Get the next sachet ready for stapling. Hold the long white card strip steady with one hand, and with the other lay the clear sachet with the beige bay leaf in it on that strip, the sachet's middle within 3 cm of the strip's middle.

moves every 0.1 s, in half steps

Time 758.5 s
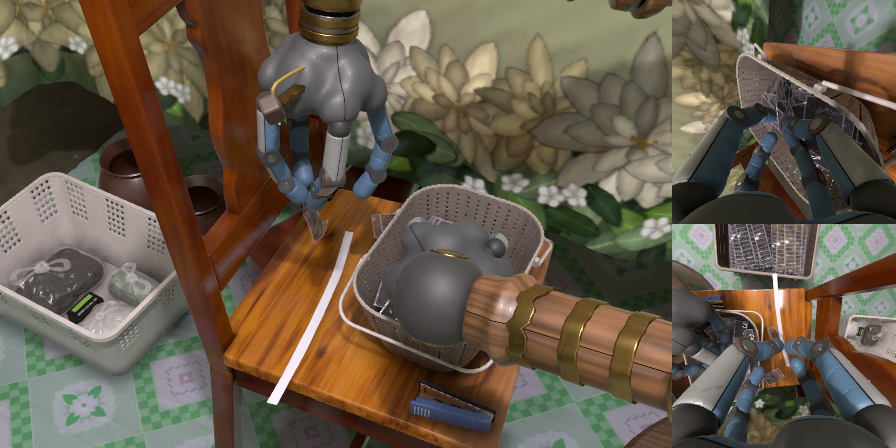C544 R491654426489598487467509594022t500486680i513502680m500527679r442500683e603585424 L531682420516566574554557438020t500511679i529500681m500472681r487500680e596596307

Rr511500499 Li498500498
Rr511500499
Rr510500499
Rr510500499
Rr510500499
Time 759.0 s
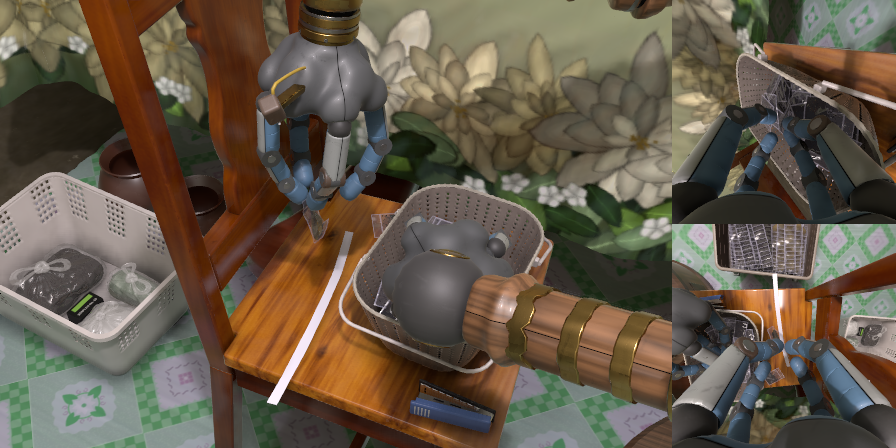C544 R491654426489598487467509594022t500486680i513502680m500527679r457500682e603585424 L531682420516566574554557438018t500511679i527500679m500473679r487500680e596596307

Rr510500498
Rr510500498 L500494493
Rr508500498 L497486483
L496476477497496499500
L498468480495490496500
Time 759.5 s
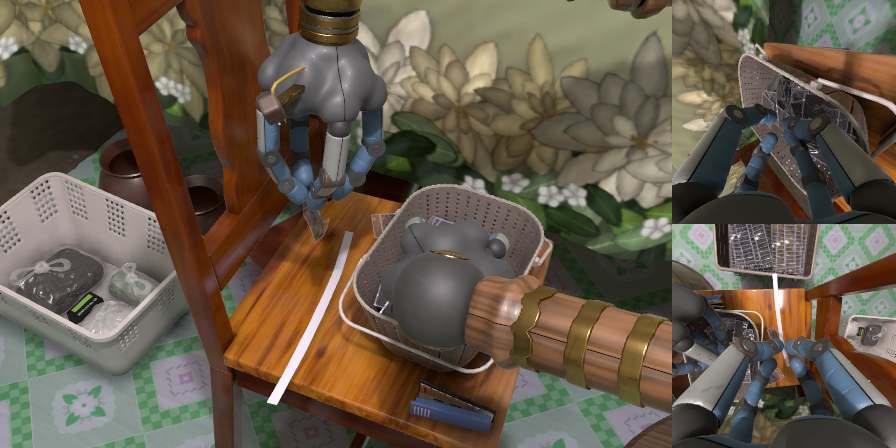C544 R491654426489598487467509594022t500486680i513502680m500527679r471500679e603585424 L530679416515566574555556438018t500511679i527500679m500473679r487500680e599596306

L498462485493488495500
Rr501500500 L499462487492488493500
L498464489492488493500e520498502
L499470491495490496500
L499480494496494498500
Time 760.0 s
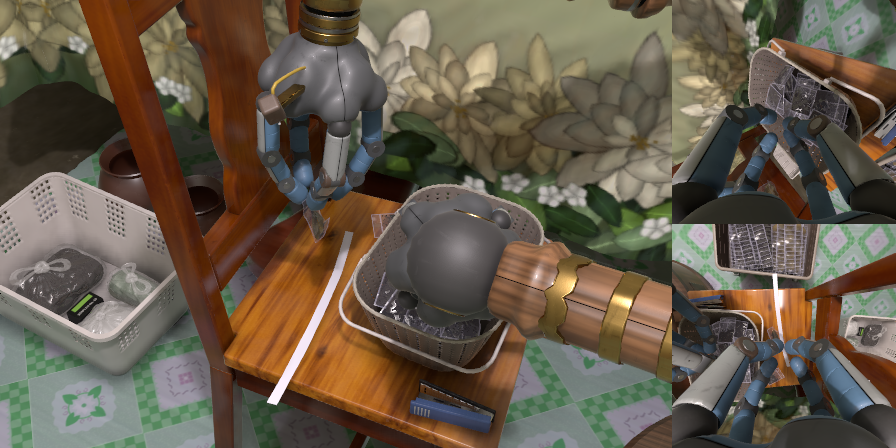C544 R491654426489598487467509594022t500486680i513502680m500527679r472500679e603585425 L529669413510570570565549442019t500511679i527500679m500473679r487499680e606596306

L502492496
hold
hold
L500498500
hold
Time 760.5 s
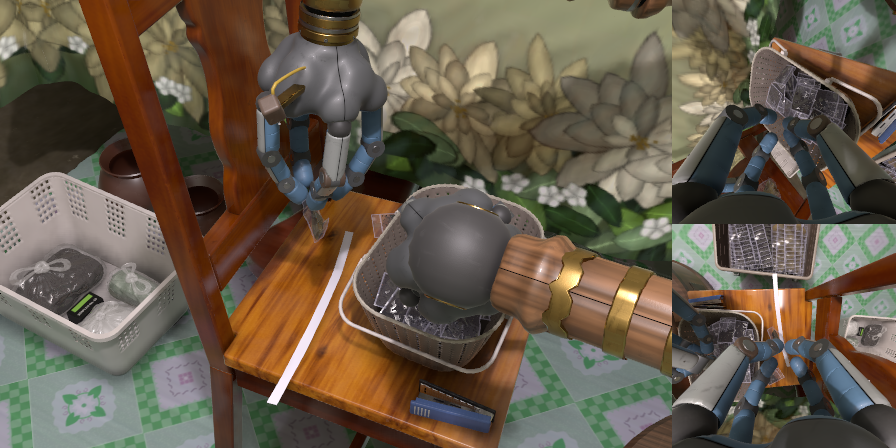C544 R491654426489598487467509594022t500486680i513502680m500527679r473500679e603585425 L529668412510571570565548442019t500511679i527500679m500473679r487499680e606596305

hold
hold
hold
hold
hold
hold
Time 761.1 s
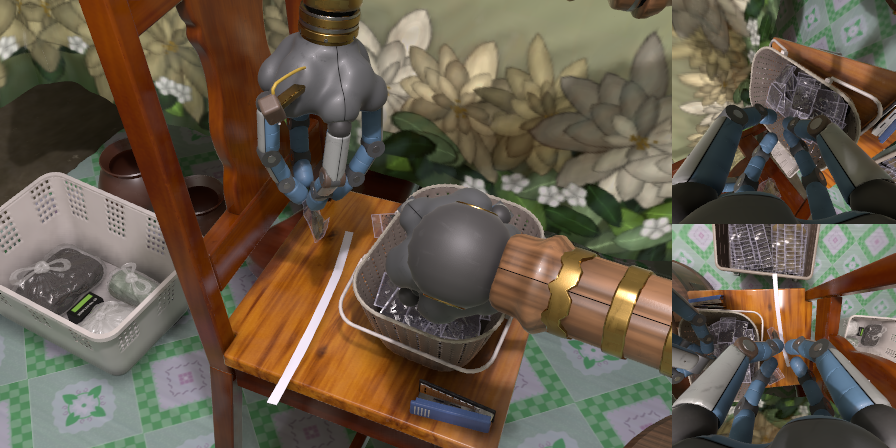C544 R491654426489598487467509594022t500486680i513502680m500527679r473500679e603585425 L529668412510571570565548442019t500511679i527500679m500473679r487499680e606596306

hold
hold
hold
hold
hold
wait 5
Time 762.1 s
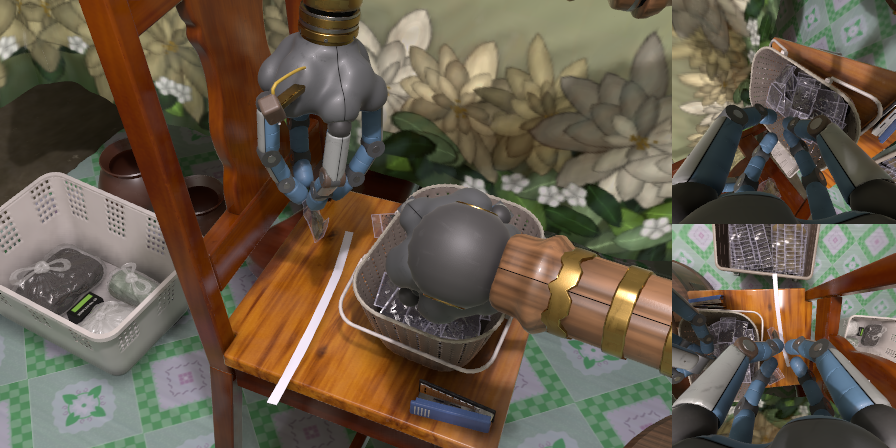C544 R491654426489598487467509594022t500486680i513502680m500527679r473500679e603585425 L529668412510571570565548442019t500511679i527500679m500473679r487499680e606596306

hold
hold
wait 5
L498498497500498500500i499500500m500501500
R500502500 L483494487500490496500t500495500i495500500m500505500r507501499
R500504500 L467488475499484491500i495500500
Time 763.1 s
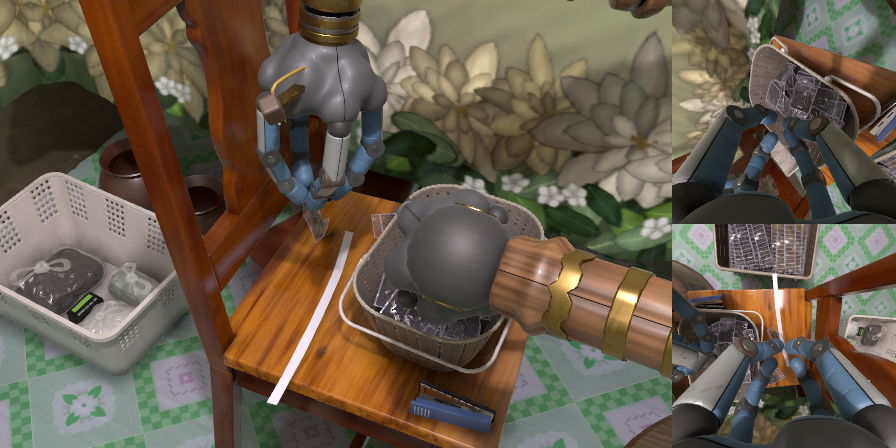C544 R491654426489598487467509594022t500486680i513502680m500527679r473500679e603585425 L527668411509571570568547444017t500510680i526500679m500474679r488499681e606596305

R500508500 L457486470497478488500i494500500m500505500
R500510500 L453484467497472483500i494500500m500506500
R499512498 L453484467497470483500i494500499r506502497
R497512499 L454486469495472484500i494500499m500506499
R498514501 L455488471495472484500t500498498i494500499m500506499r505501497
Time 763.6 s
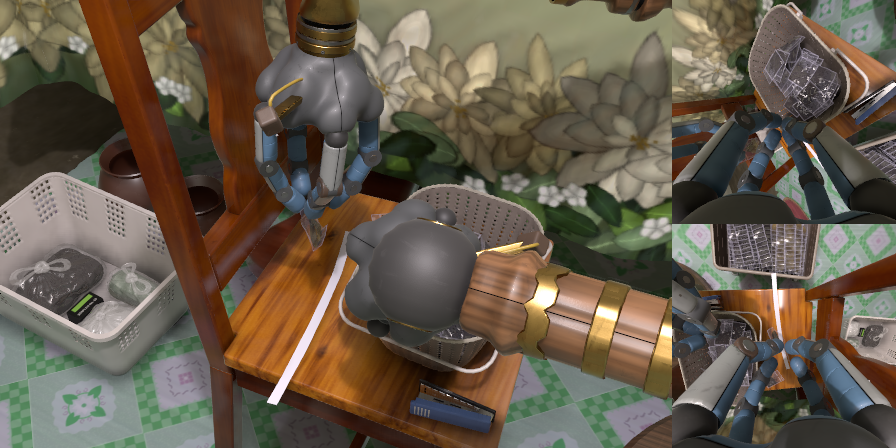C544 R490658426489598487467509594022t500486680i513502680m500527679r473500679e602584425 L515664402502572569586534462007t500509681i517500679m500482679r489498682e604596306

R498514501 L454490473497470483500i495500500m500505500
R500514500 L454498481497470483500i495500500m500505500
R498512501 L451508487495470484500i494500500m499506500
R498512501 L450518494495472484500i493500499m499507499
R497512499 L451528503497472483500i492500499m499507499
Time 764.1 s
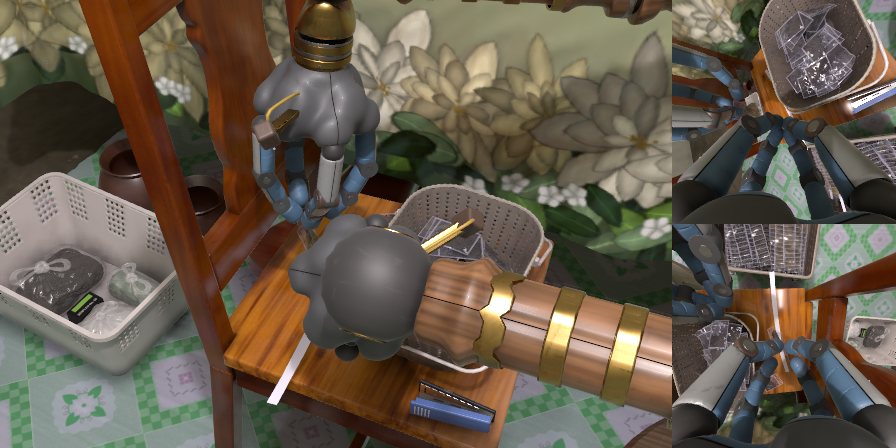C544 R489662426489598487467509594022t500486680i513502680m500527679r473500679e601584425 L501666398495575566598518487003t500510680i513500681m500488680r488499681e597596306

R497512499 L452538514498472485500t500496497i493500496m499506496r508500495
R498510501 L454544520497474488500t500494497i492500495m499507496r510500495
R500508500 L457544521496484493500m500507496
R500508500 L462540518
R500506500 L470534515t500495497
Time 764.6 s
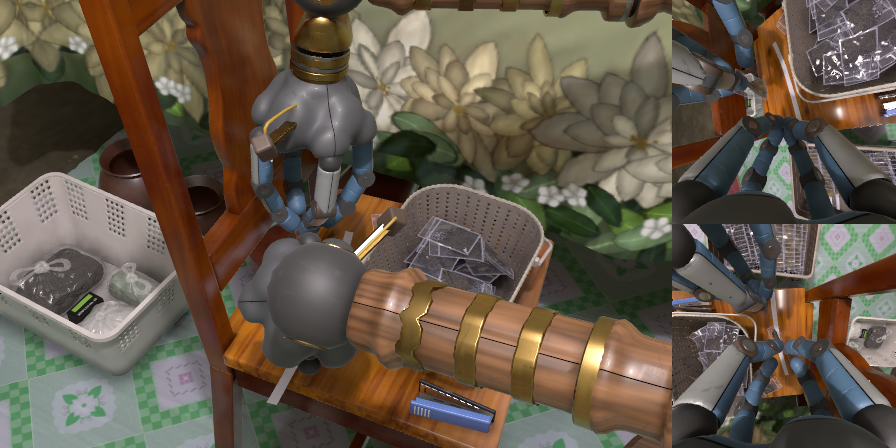C544 R488665426489598487467509594022t500486680i513502680m500527679r473500679e599583425 L488678402491577563600508505001t500509680i512500681m501489680r489499681e582595308

R500504500 L477526511501500502500i493499496r509500495
L487512505
Lr508499495
L501498502t500496497m500506496
hold
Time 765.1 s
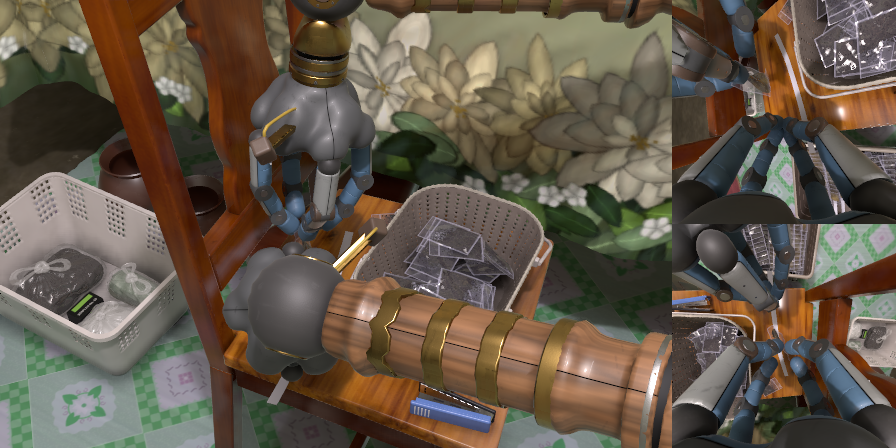C544 R488666426489598487467509594022t500486680i513502680m500527679r473500679e599583425 L484681404491576564600508505001t500509679i513500680m501489680r489499681e577594310

hold
hold
R503504501e497504506 L502504499e495506499
R503518501e497518506 L502518499i494499496r507499496e495520499
R502534499e496532505 L502534499e494534501
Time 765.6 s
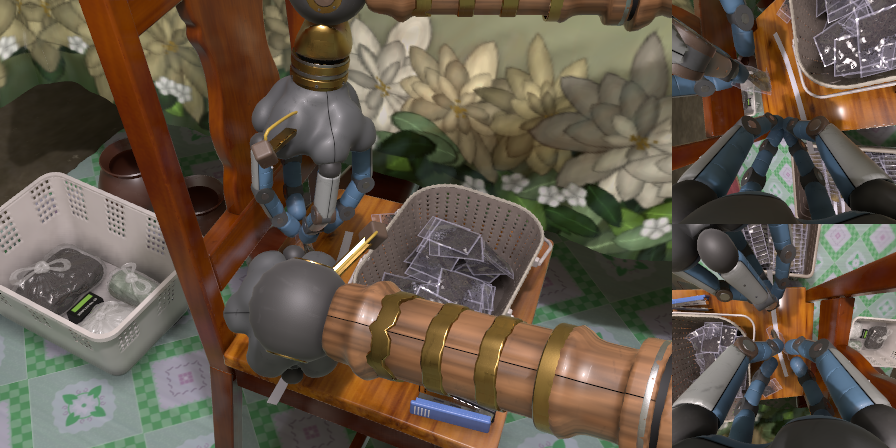C544 R488668426489598487467509594022t500486680i513502680m500527679r473500679e599585425 L484684404490576564600508505002t500509679i513500680m501488680r489499680e576596309

R502542499e495538503 L503542501e494540501
R502540499e496538500 L500540500t500497498e494540501
R502530499e496534500 L500528500m500506497r507498496e497536502
Re496518500 L503512501e498520501
hold
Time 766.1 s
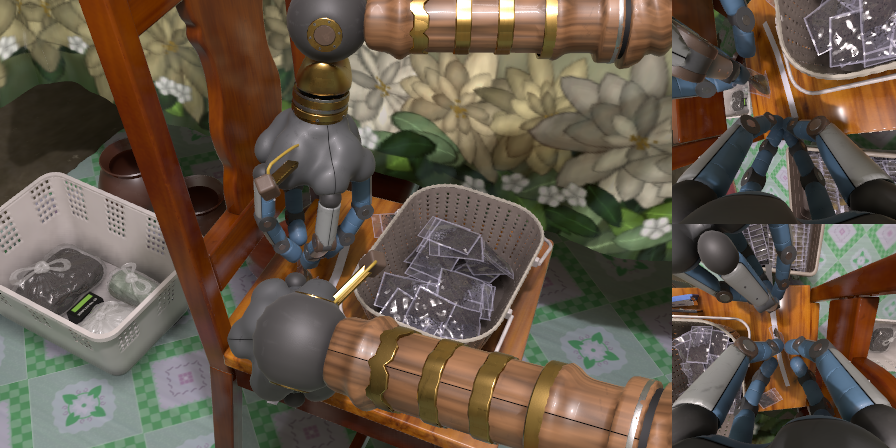C544 R488677426489598487467509594022t500486680i513502680m500527679r473500679e600595425 L484693404491576564600508505001t500509679i513500680m501488679r489498680e577606309

Lt500497498i494498497
hold
Lm500505497
hold
Lm501505497r506499497
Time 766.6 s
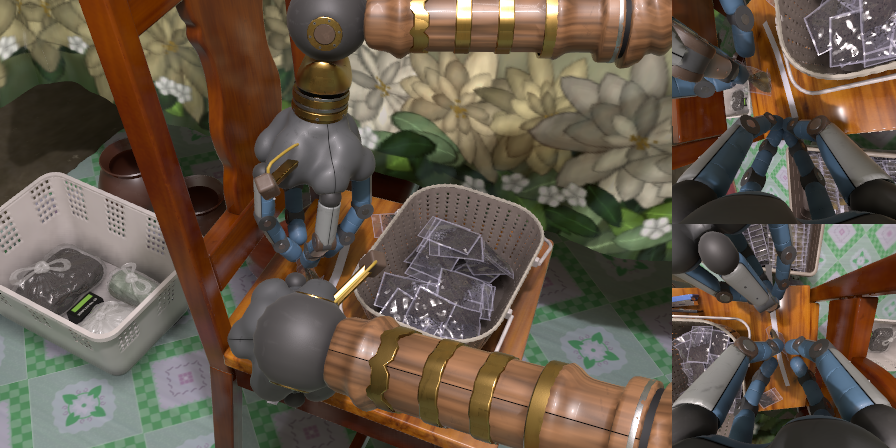C544 R488677426489598487467509594022t500486680i513502680m500527679r473500679e599594425 L484693404491576564600508505002t500509678i513499680m501488679r489498680e576605309

hold
hold
hold
hold
Li495499497m500505497
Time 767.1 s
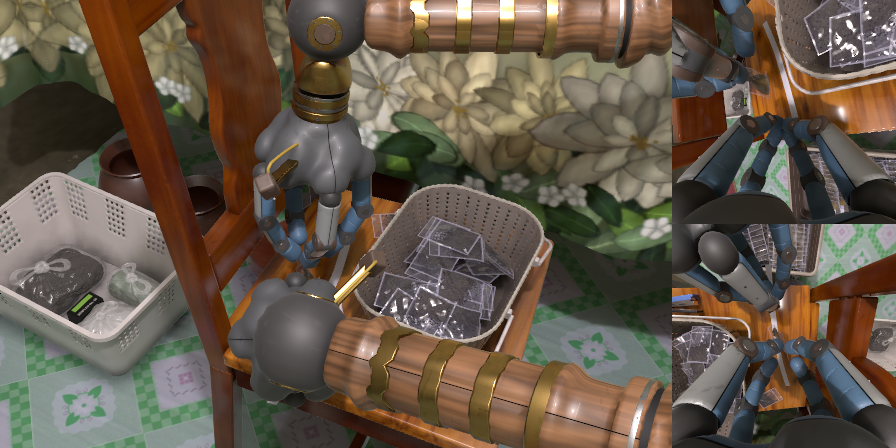C544 R488677426489598487467509594022t500486680i513502680m500527679r473500679e599594425 L484693404491576564600508505002t500509678i513499680m501488679r489498680e576605309

hold
Lt500498498
hold
hold
hold
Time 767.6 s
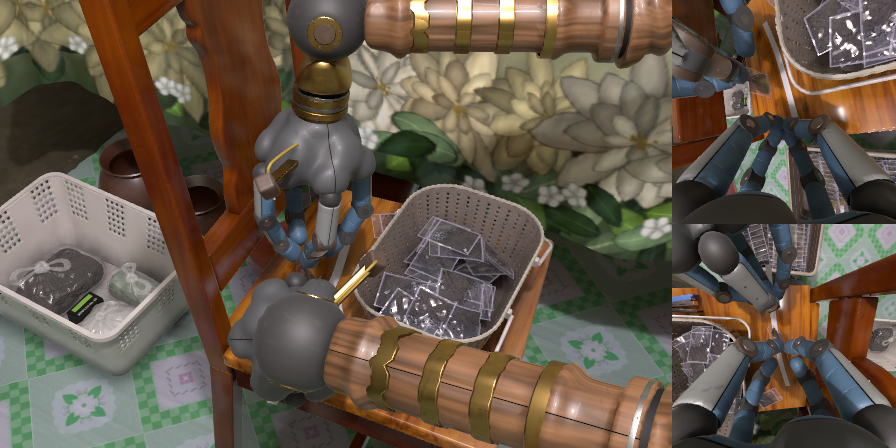C544 R488677426489598487467509594022t500486680i513502680m500527679r473500679e599594425 L484693404491576564600508505002t500510678i513500679m501488679r489498680e576605309

Lt500504500i501499500m500500499r499499499
Lt500501500i497499500m500503500r501499499
Lt500501501i497499500
Li496499499
Lt500499500i495499499m500505499
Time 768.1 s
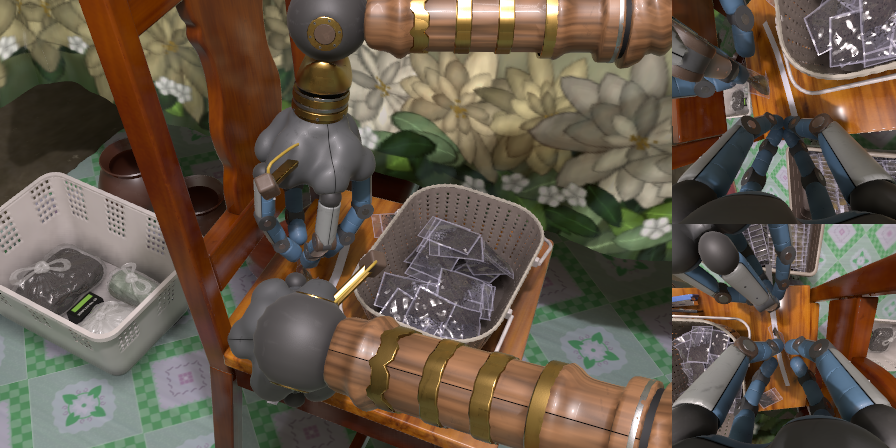C544 R488677426489598487467509594022t500486680i513502680m500527679r473500679e599594425 L484693404491576564600508505005t500512679i513500681m501488680r487498680e576605309

R503504501 L502508499r502498499
R504508502501498497500 L503520498r499498499
R505512504502496496500 L503526498t500498500m501504498
R505514504502496496500 L503526501r499499500
R507518505501496495500 L503522501r498499500
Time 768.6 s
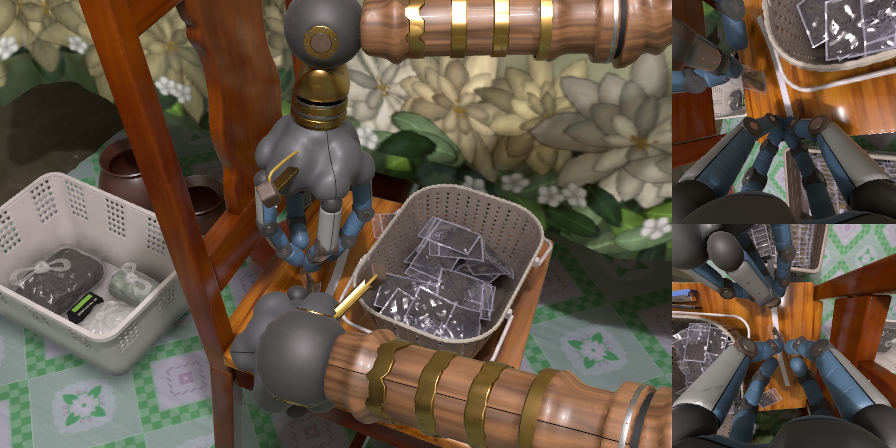C544 R489680426491599488465509593022t500486680i513502680m500527679r473500679e598593426 L484698404491576564600508505003t500511679i513500681m501488681r486497680e574605310

R506520506501496495500 L502518499t500501498i495499496m501505496r501499498
R506520506503496494500 L502510499t500497496i489499493m501511493r507500495
R507520505504496495500 L503504501499500498500t500487491i475499483m500525484r519500488
R505520504502496496500 Lt500478485i463499472m499537472r530500478
R504522502 Lt500476485i460499470m499539470r532500476
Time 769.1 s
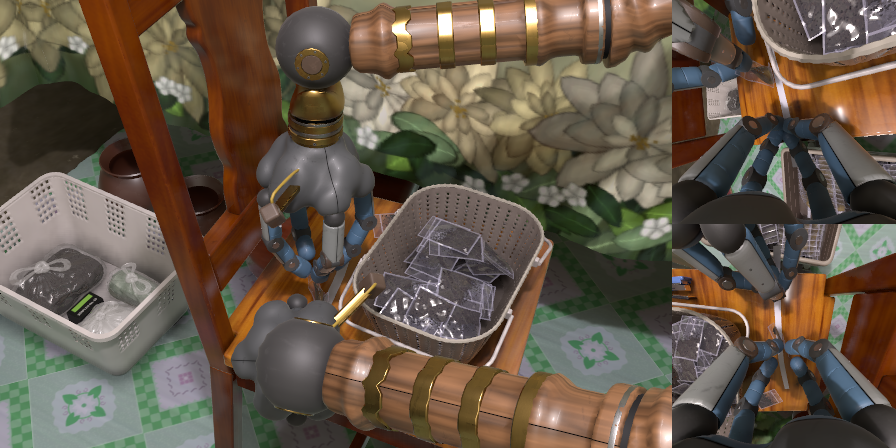C544 R491687428497599490462509592022t500486680i513502679m500527679r473500679e594591426 L484701404491577564600507505000t500509676i511501679m502491679r490498676e573605310

R503520501 Lt500477485r532501476
R503518498499498498500
R502514499
R502514499
R500512500499500503500 Li460499469
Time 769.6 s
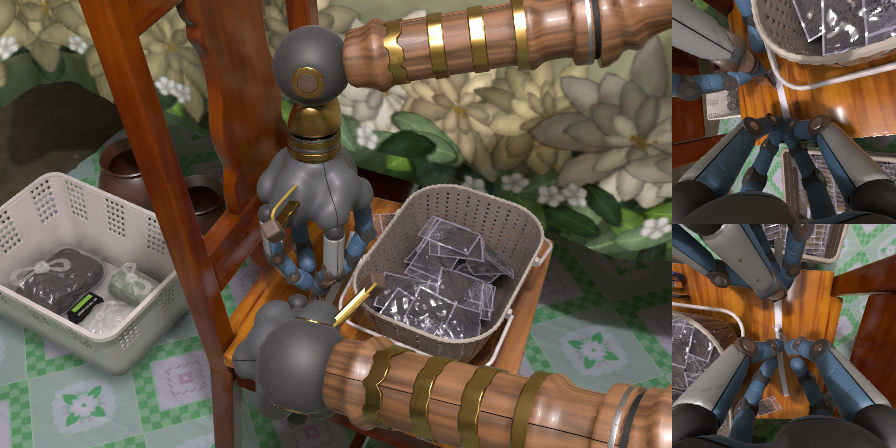C544 R491692428499599489461509592022t500486680i513502679m500527679r473500679e591589426 L484701404491577564600507505000t500508677i510501680m502491679r491498676e573605310

R498510501501502506500 Lt500477484r532502476
R498512501503504505500
R497510502503504505500
R495508503503504505500
R498510504503504505500
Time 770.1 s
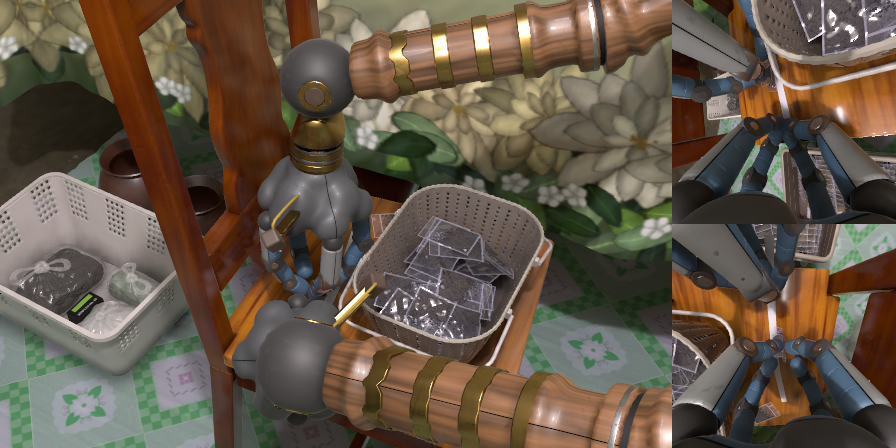C544 R489695429494599491463506593022t500486680i513502680m500527679r473500679e592590426 L484701404491577564600507505000t500508677i510501680m502491679r491498676e573605310

R499510503504502507500
R498508501502502508500
R498508501502504508500
R497510502502504508500
R498508501504504507500
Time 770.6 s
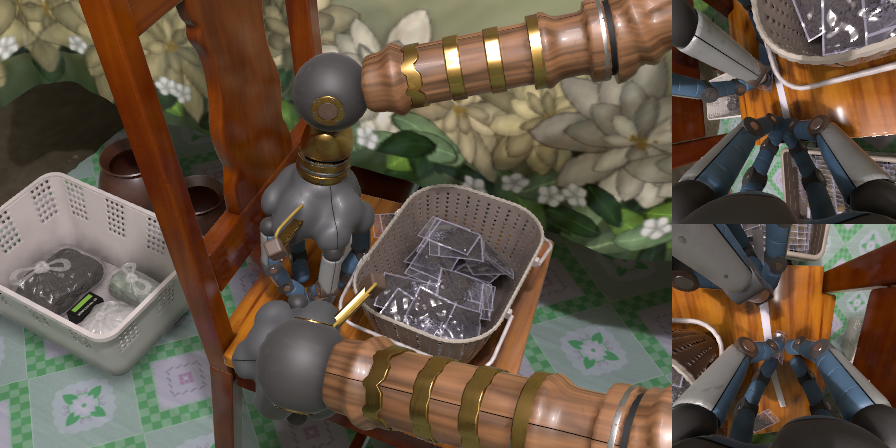C544 R488699429488599494466502594022t500486680i513502680m500527679r473500679e594591425 L484701404491577564600507505000t500508677i510501680m502491679r491498676e573605310

R498506501504504507500
R498504501
hold
hold
hold
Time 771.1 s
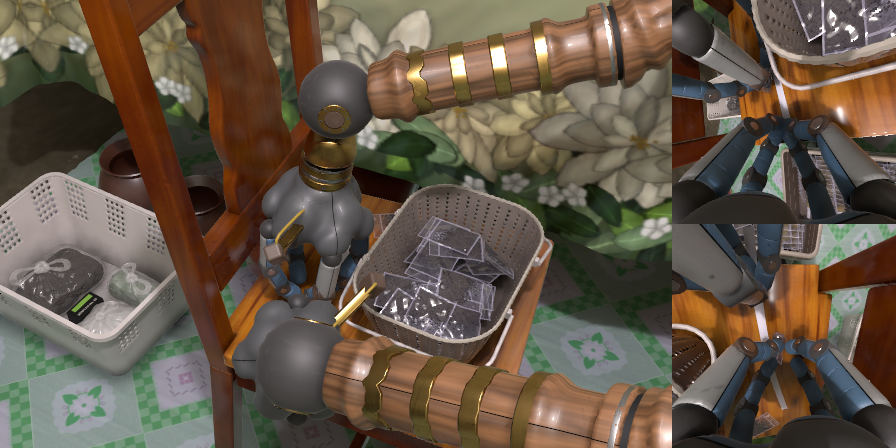C544 R487700429485599496468499595022t500486680i514502680m500527679r473500679e595592424 L484701404491577564600507505000t500508677i510501680m502491679r491498676e573604310

hold
hold
hold
hold
hold
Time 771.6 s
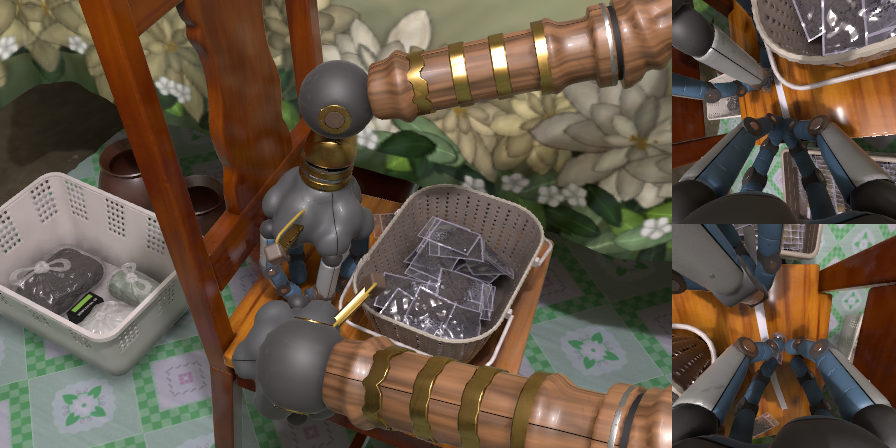C544 R487700430485599496468499595022t500486680i514502680m500527679r473500679e595592424 L484701404491577564600507505000t500508677i510501680m502491679r491498676e573604310

hold
hold
hold
hold
hold
hold
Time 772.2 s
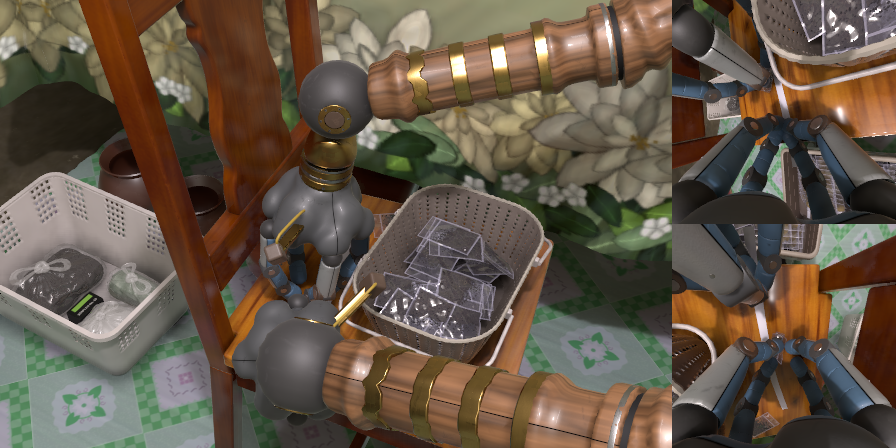C544 R487700429485599496468499595022t500486680i514502680m500527679r473500679e595592424 L484701404491577564600507505000t500508677i510501680m502491679r491498676e573604310

hold
hold
hold
hold
hold
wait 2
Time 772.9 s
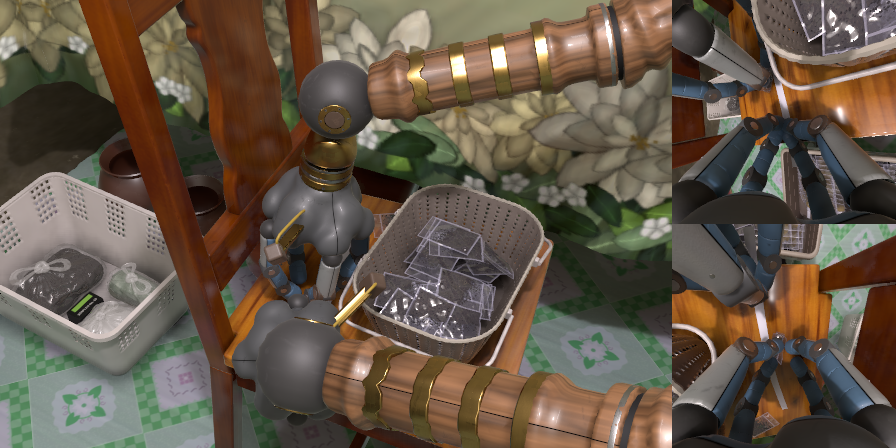C544 R487700429485599496468499595022t500486680i514502680m500527679r473500679e595592424 L484701404491577564600507505000t500508677i510501680m502491679r491498676e573604310

hold
hold
hold
hold
hold
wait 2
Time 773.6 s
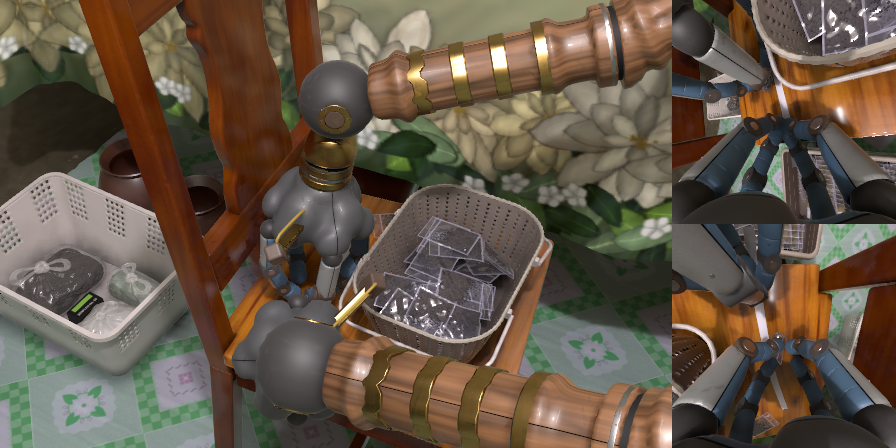C544 R487700430485599496468499595022t500486680i514502680m500527679r473500679e595592424 L484701404491577564600507505000t500508677i510501680m502491679r491498676e573604310

hold
hold
hold
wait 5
R504492500499498498500 L502500499
R506486499497496495500
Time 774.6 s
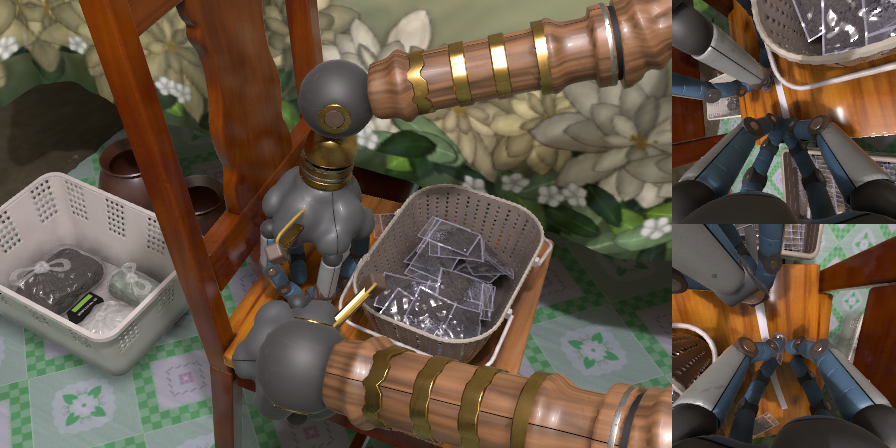C544 R488699429485599495467499594022t500486680i514502680m500527679r473500679e595592425 L484701404491577564600507505000t500508677i510501680m502491679r491498676e573604310

R508482498496494493500 L503502501m498539470
R508480498497494490500
R507480496497494490500 Lr532502476
R507482496495494491500
R508484498496496493500 Li460499469
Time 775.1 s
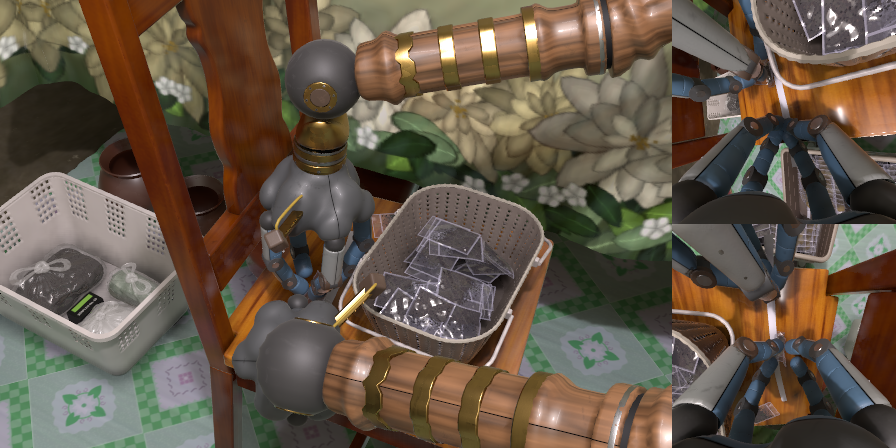C544 R490694428493599491462506592022t500486680i514502680m500527679r473500679e593591426 L484701404491577564600507505000t500508677i511501680m502491680r491498676e573604310

R508486498498496492500
R505490497
hold
hold
hold
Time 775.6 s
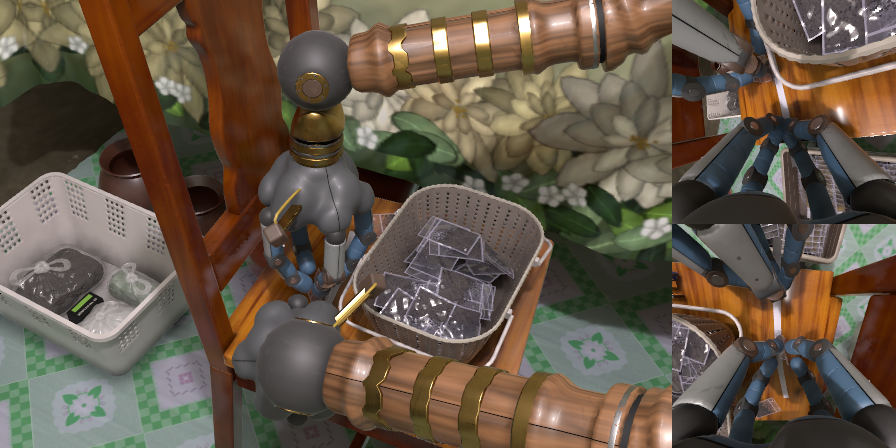C544 R491693428497599490461508592022t500486680i514502680m500527679r473500679e592590426 L484701404491577564600507505000t500508677i511501680m502491680r491498676e573604310

hold
hold
hold
hold
hold
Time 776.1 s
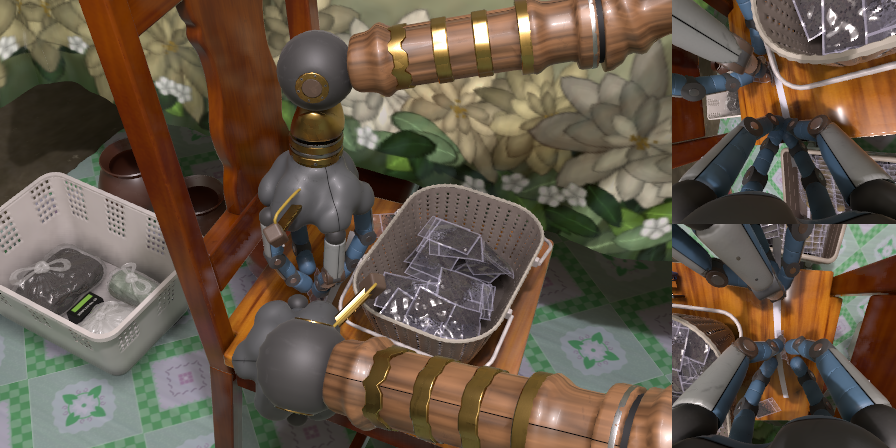C544 R491693428497599490461508592022t500486680i514502680m500527679r473500679e592590426 L484701404491577564600507505000t500508677i511501680m502491680r491498676e573604310

hold
hold
hold
hold
hold
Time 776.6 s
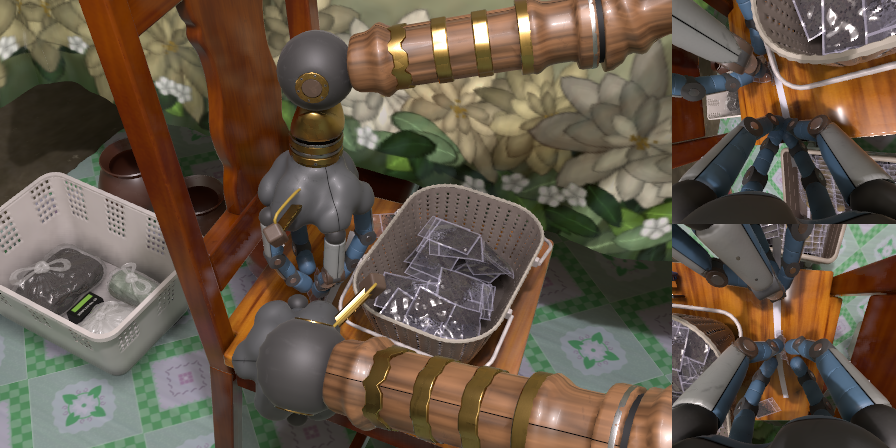C544 R491693428497599490461508592022t500486680i514502680m500527679r473500679e592590426 L484701404491577564600507505000t500508677i511501680m502491680r491498676e573604310

hold
hold
hold
hold
hold
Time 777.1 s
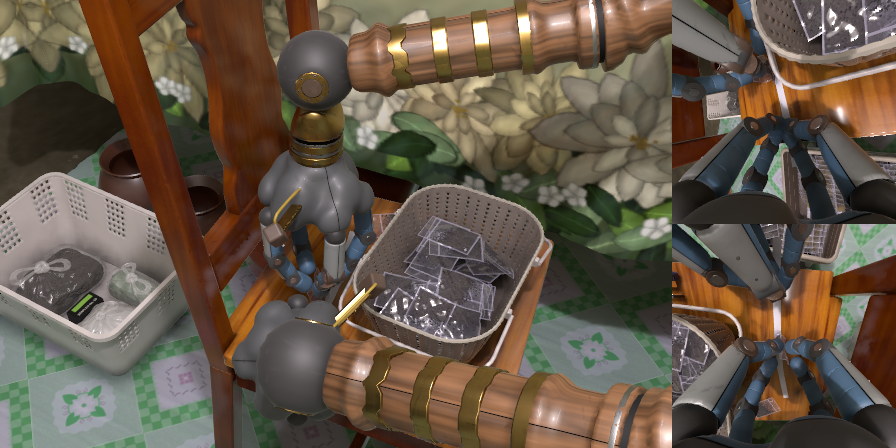C544 R491693428497599490461508592022t500486680i514502680m500527679r473500679e592590426 L484701404491577564600507505000t500508677i511501680m502491680r491498676e573604310

R503492501
R503486501
R502484499499502503500
R502482499
R504482500500502500500
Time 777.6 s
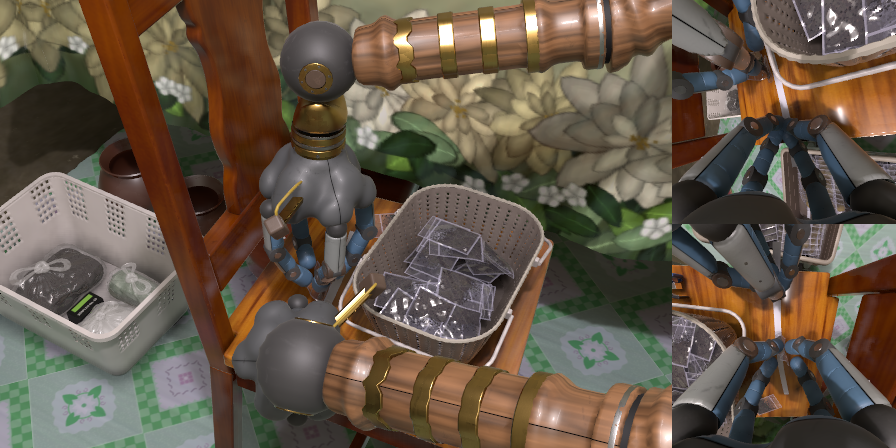C544 R491689428496599490461508592022t500486680i514502680m500527679r473500679e594591426 L484701404491577564600507505000t500508677i511501680m502491680r491498676e573604310

R503484501500502500500
R500492500
R500496500
Lr532502475
hold
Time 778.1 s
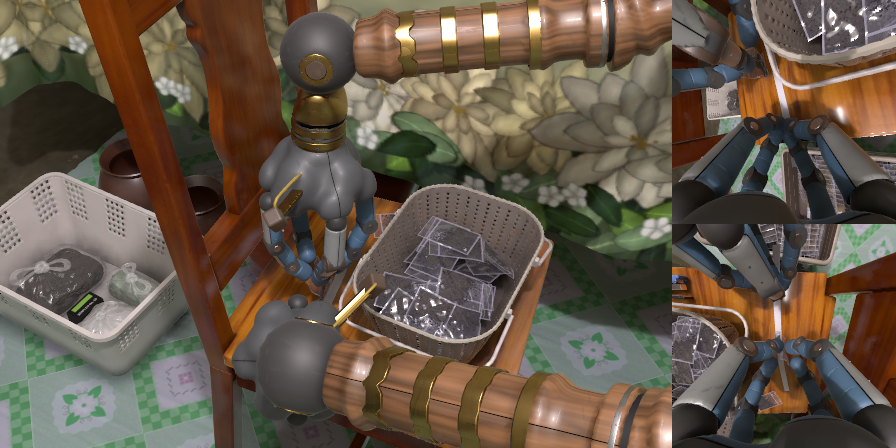C544 R491687428496599490462508592022t500486680i514502680m500527679r473500679e595592426 L484701404491577564600507505000t500508677i511501680m502491680r491498676e573604310

hold
hold
hold
R500510496499498498500
R498520489500496496500
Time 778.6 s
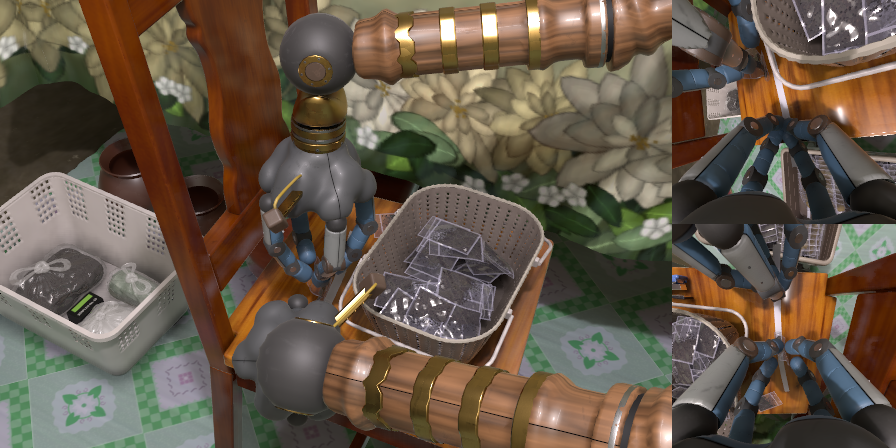C544 R491689428496599490462508592022t500486680i514502680m500527679r473500679e594591426 L484701404491577563600508505000t500508677i511501680m502491680r491498676e573604310

R498524489499496494500
R500522493498496497500
R501516497
R502510499 L503502501
R498504501
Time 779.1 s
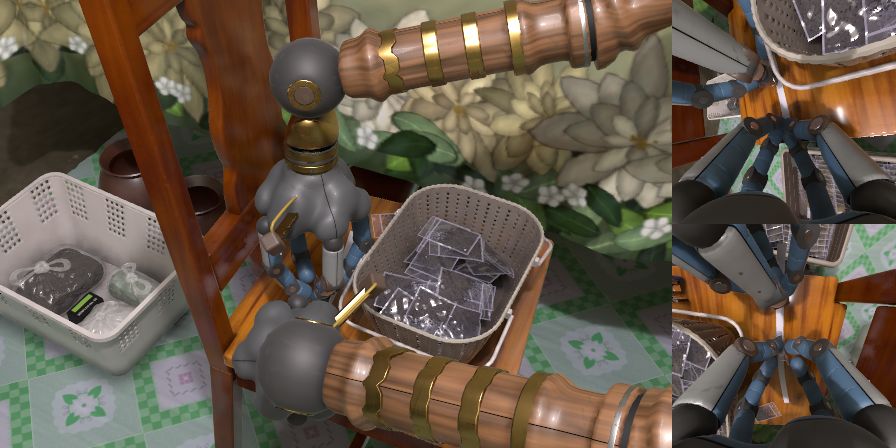C544 R491694426500599489460510591022t500486680i514502680m500527679r473500679e589588426 L484701404491577563600507505000t500508677i511501680m502491680r491498676e573604310

R495502503502504503500
R493500504503506505500
R495498503502504508500
R493498504503504510500
R496500505505506509500
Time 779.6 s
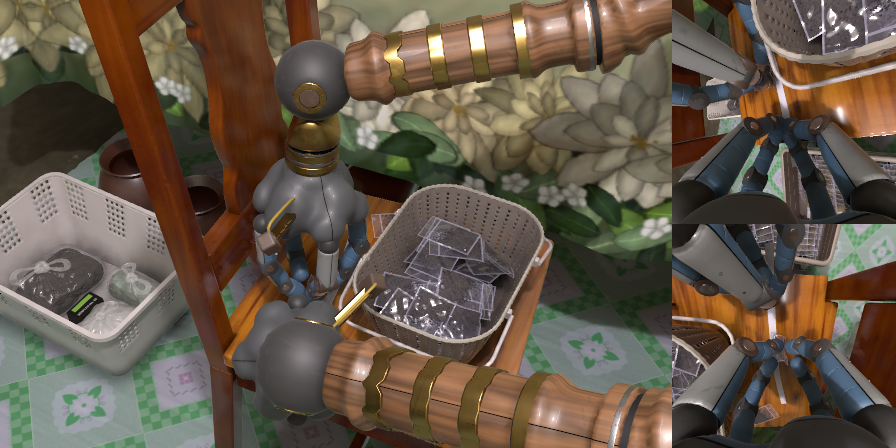C544 R488695427494599491463506593022t500486680i514502680m500527679r473500679e591589425 L484701404491577564600507505000t500508677i511501680m502491680r491498676e573604310

R493500504505506509500
R493502504503504510500
R495504503503504510500
R495504503505504509500
R498500501503504505500
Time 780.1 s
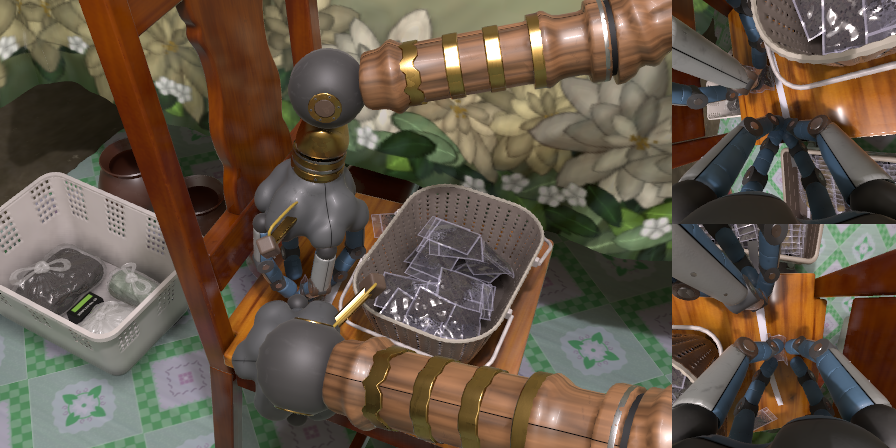C544 R486696428486599496467499594022t500486680i514502680m500527679r473500679e594592424 L484701404491577564600507505000t500508677i511501680m502491680r491498676e573604310

hold
hold
hold
R501504502
R501508502501498502500
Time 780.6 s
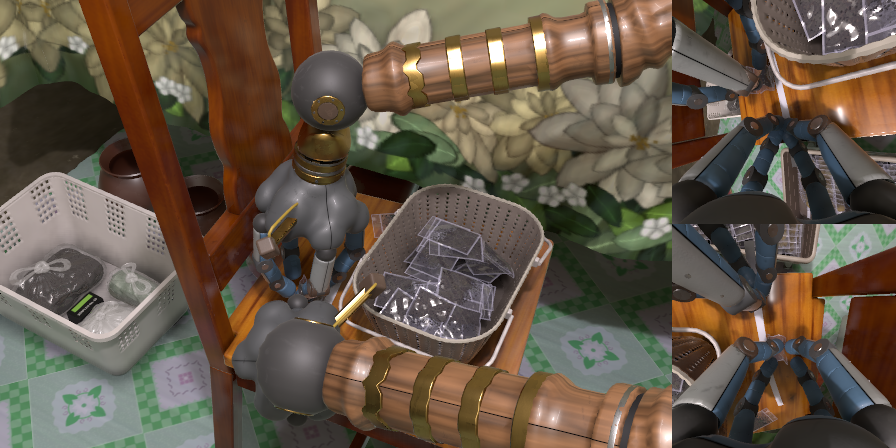C544 R486696428485599496468499595022t500486680i514502680m500527679r473500679e595592424 L484701404491577564600507505000t500508677i511501680m502491680r491498676e573604310

R503508501502498503500
R503508501
R502506499501502502500
R502506499
R502504499499500503500
